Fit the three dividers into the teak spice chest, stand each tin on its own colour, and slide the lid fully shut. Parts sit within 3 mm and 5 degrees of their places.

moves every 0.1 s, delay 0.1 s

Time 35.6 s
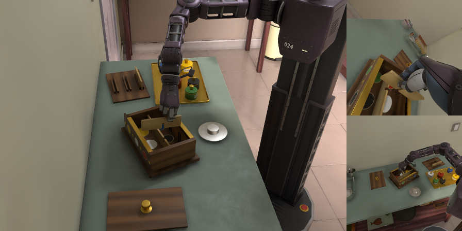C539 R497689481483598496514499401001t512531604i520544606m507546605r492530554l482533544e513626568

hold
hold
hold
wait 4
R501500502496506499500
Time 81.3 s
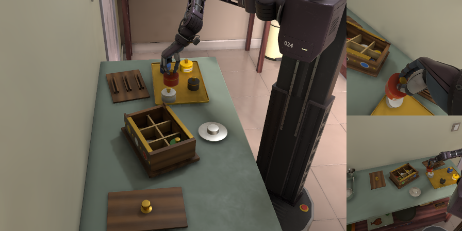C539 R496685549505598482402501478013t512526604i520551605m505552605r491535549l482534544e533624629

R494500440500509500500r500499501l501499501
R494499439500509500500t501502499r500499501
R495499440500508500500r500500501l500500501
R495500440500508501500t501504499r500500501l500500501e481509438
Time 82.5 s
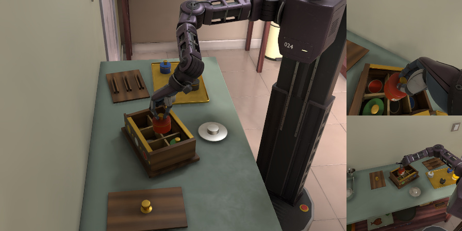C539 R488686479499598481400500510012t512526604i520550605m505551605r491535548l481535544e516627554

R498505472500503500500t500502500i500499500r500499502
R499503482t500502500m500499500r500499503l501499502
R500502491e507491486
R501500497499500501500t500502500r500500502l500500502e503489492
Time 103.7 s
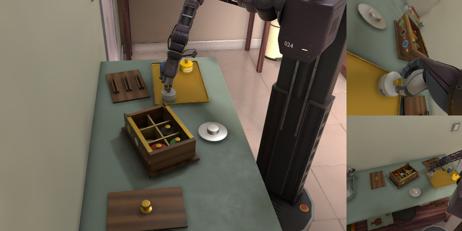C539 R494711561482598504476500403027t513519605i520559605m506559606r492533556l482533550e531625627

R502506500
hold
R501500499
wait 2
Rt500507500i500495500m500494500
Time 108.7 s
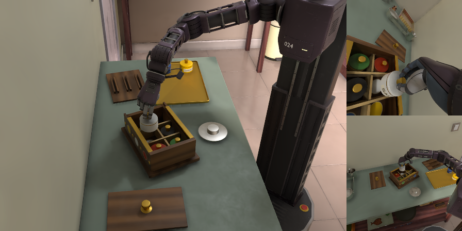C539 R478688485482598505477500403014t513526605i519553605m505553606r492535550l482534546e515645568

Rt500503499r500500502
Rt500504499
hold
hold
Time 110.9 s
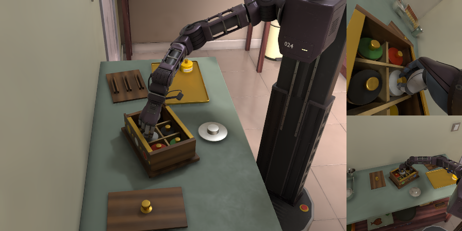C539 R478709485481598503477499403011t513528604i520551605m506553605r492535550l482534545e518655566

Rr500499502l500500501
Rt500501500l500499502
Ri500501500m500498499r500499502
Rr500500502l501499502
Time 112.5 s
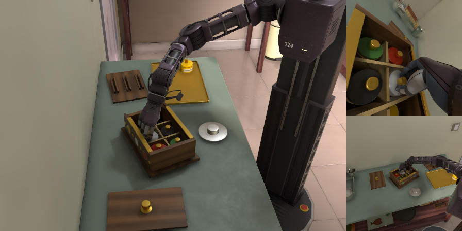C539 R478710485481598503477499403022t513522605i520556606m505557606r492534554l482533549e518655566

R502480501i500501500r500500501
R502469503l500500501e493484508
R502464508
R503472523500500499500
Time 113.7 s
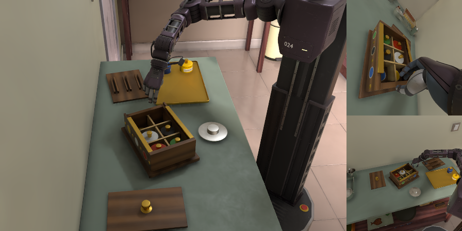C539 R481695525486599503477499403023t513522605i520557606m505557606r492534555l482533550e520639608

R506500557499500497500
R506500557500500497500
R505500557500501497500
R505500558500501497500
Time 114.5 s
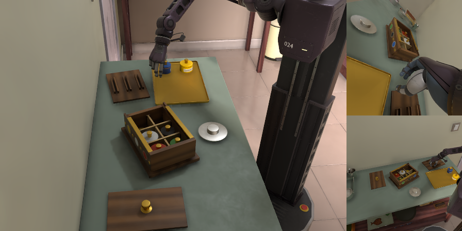C539 R485696572493600501476500403023t513522605i520557606m505557606r492534555l482533550e537618632

R506500556499500497500
R506502557500500497500
R505504556500500498500
R504507553500500498500e516514513
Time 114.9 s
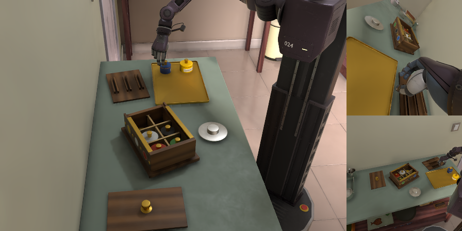C539 R487696595497600500476500403023t513522605i520557606m505557606r492534555l482533550e545617639

R504509549500500498500e514522512
R504510541e511522509
R504509532
R502506521501500499500e503513503
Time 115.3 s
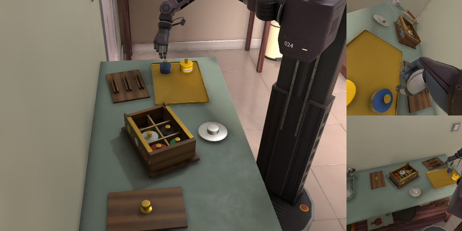C539 R488700612499600500476499403023t513522605i520557606m505557606r492534555l482533550e549624642

R501503512e501511502
R501501505
hold
hold
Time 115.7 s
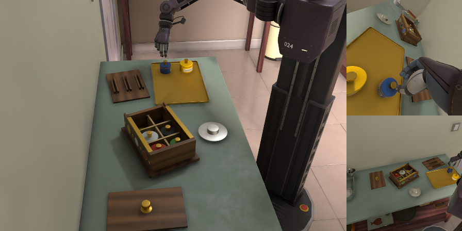C539 R489702619500600500476500403023t513522605i520557606m505557606r492534555l482533550e551627643

hold
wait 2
R500500497
R499500496
hold
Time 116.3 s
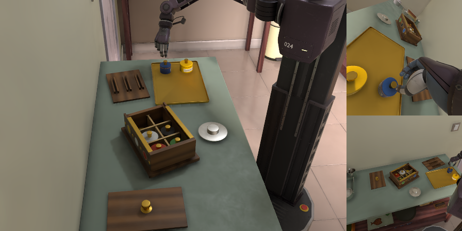C539 R489702619500600500476500403023t513522605i520557606m505557606r492534555l482533550e550627643

hold
hold
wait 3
R502508500t500497500i500503500m500502500
R503516501
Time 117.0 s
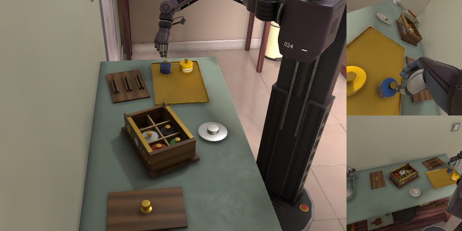C539 R489703619500600500476500403024t512521605i520557606m505558606r492534555l482533550e550628643

R502521501
R501520500e495515496
R501516499e497514497
R501511498e496509497
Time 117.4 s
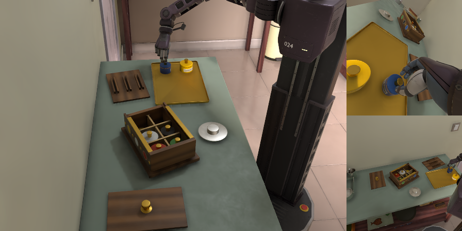C539 R489711619500600500476500403028t512519605i520560606m505559606r492534555l482533550e549633642

Re496505498
hold
hold
hold
hold
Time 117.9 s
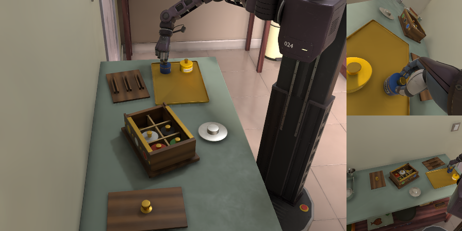C539 R489712619500600500476500403028t512519605i520560606m505559606r492534555l482533550e548633642

hold
R501500499t500507500i500494500m500494500
hold
Ri500494500m500494500
Rt501506498i500497499m500497498
R501494498t500501500i500498500m500499500
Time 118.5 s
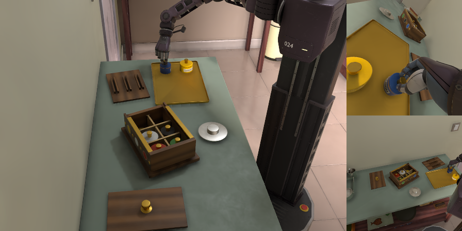C539 R489712619500600500476500403015t513526605i520553605m505553606r492534555l482533550e549634642

R501484498t500501500m500499500
R501470498t500501500m500499500
R501457499t501507498i499497499m500497498r500500499l500500499
R501450493500501500500t501510497i499496499m500495498r500500497l501500498
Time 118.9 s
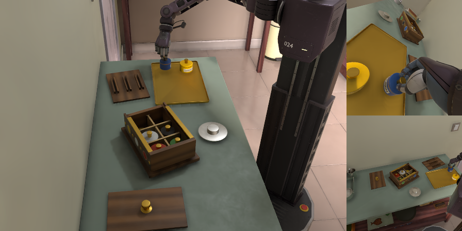C539 R489702619500600500476500403014t513526605i520552606m505553605r492534555l482533550e552629644

R500449483500502500500t500507498i499497499m500497499
R499458468500502500500t500505499m500497499l501500498
R499475453500502500500t500503499i500498499r500500498l500500498
R498489442499502499500t500502499m500498499
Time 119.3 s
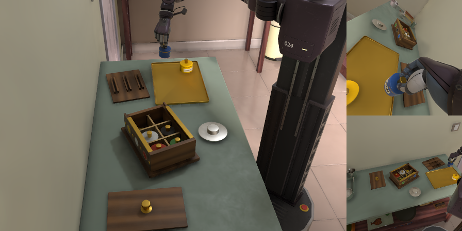C539 R489686609500600501473501404013t513527604i520552605m505552605r492534552l483533547e554621645

R498497438499502500500i500499500l500501499
R498499438500503500500r500500501l500501500
R499500438500503500500t500507498i500498499m500497499r500500501
R499499438t501509498i499496499m500496499r500501499l500500499
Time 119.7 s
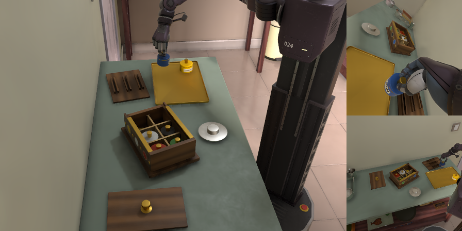C539 R488685584500600501470501405013t513526604i520552605m505552605r492534552l482534547e546619640

R498500439499502500500
R498500439499503500500t501509498m500495498r500500498l500500498
R499499439t500506498i500497499m500496498r499500498
R499499438500503500500t500504499i500498499m500497499l500501499
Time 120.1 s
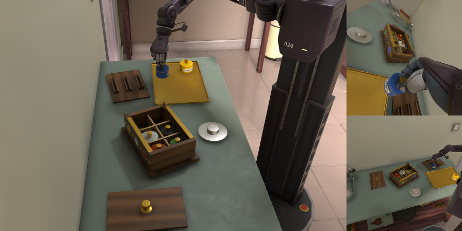C539 R487685563500600500467500406011t513528604i520552605m505552605r492535550l482534545e538621633

R499499439500503501500t500503499m500498499
R499499439500503501500t500503500i500499500r500500501l500500501
R499499439t500502499m500499499r500500502l501499502
R499500441500502500500t500502500i500499500m500499500r500500503
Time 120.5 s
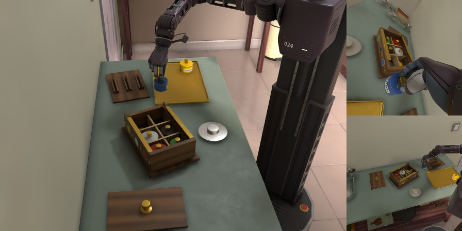C539 R487685536500600500464500407013t513527604i520552605m505552605r491535550l482534545e524630616

R499501444500502500500l501500502
R499502450499502500500t500502500r500500502e484511461
R500503458l500500502
R501502470500501501500i499500500
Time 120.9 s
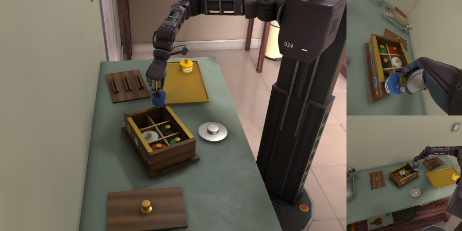C539 R486686517501600500462500408013t513526605i520552605m505553606r491535552l482534547e518636603

R501502481r500499501
R501501490
Rt500501500i500499500
hold
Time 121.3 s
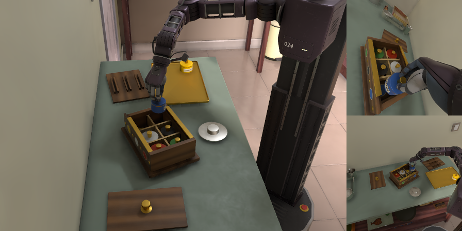C539 R486687510500600500461500408014t513526605i519552606m505553606r491534554l482533548e515637595

Rr500500501
Rt500502499
hold
hold
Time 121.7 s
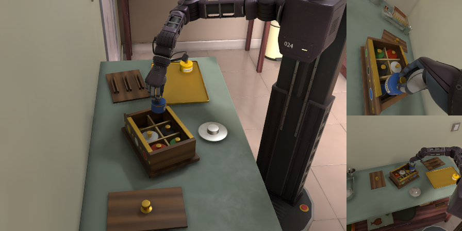C539 R486687510500600500461500408014t513526605i520552606m505552606r491534554l482533549e515637595

Rm500499500
R502499501
hold
hold
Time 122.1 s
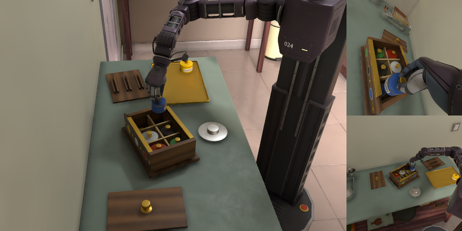C539 R486687511500600500461500408014t513526604i520552606m505552606r491534554l482533549e515637595

R502499500
hold
hold
hold
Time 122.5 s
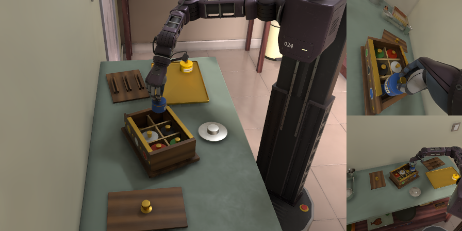C539 R486687511500600500461500408014t513526604i520552606m505552606r491534554l482533549e515637595

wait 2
R501501499499500499500
R501504499
R501510500
R501517500500500499500
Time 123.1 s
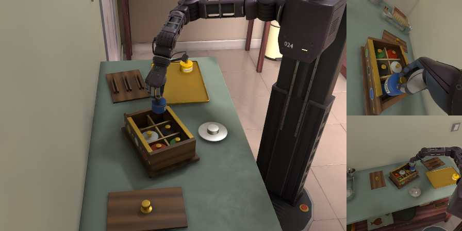C539 R486688510501600499461500408014t513526604i520552606m505552606r491534554l482533549e516638595

R502524500
R502529499
R501531500
R501531500
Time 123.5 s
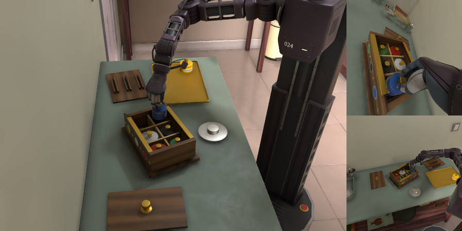C539 R486699510502600500461500408014t513526604i520552606m505552606r491534554l482533549e516642593

R501525500
R502518500
R502511500
R502506500
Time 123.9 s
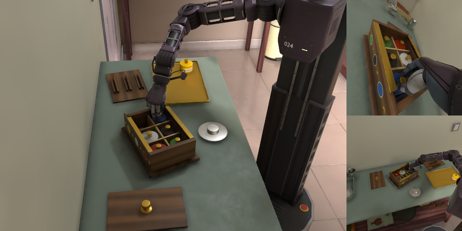C539 R486708510502600500461500408014t513526604i520552606m505552606r491534554l482533549e516646592

hold
Rm500499499l500500501
R501500500
hold
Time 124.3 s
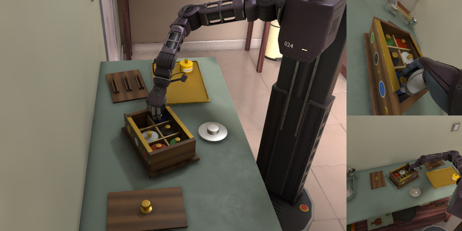C539 R486709510502600499461500408013t513526604i520552606m505552606r491534555l482533549e516646592

hold
hold
hold
hold
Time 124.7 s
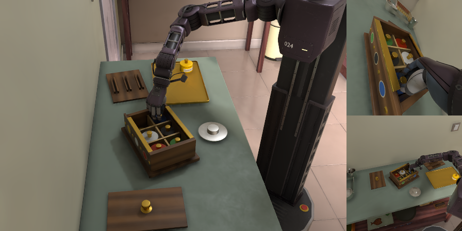C539 R486710510502600499461500408013t513526604i520552606m505552605r491534555l482533549e516646592

Rt500501500
Rt500501500
Rt500498500i500502500m500502500
Rt500496500i500505500m500505500
Rt500496500i500504500m500504500
Ri500503500
Rm500501500r500500501
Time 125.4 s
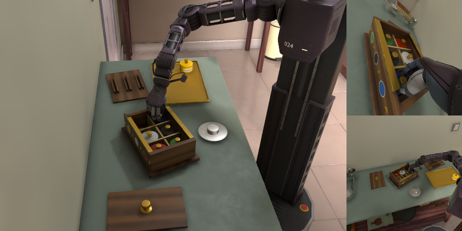C539 R486710510502600500461500408021t513522604i520556606m505556605r491534555l482533549e516646592

hold
R502494500
R502485500
R502473502
R503464505
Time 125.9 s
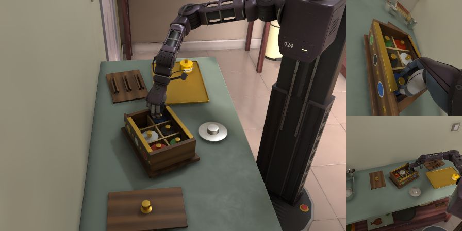C539 R486706511502600500461500408022t513522604i520557606m505557605r491534555l482533550e516645592

R505466516500498501500
R510479532500496502500
R514491546500495502500
R516498555501494503500l500499501
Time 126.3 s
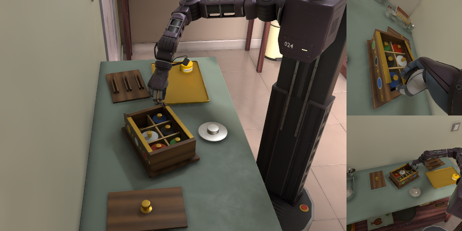C539 R489695522500600499465499406022t513522604i520557606m505557605r491534555l482533550e519637606

R517500557501493503500
R518501558501492503500
R517501557500492503500
R517501557501492503500
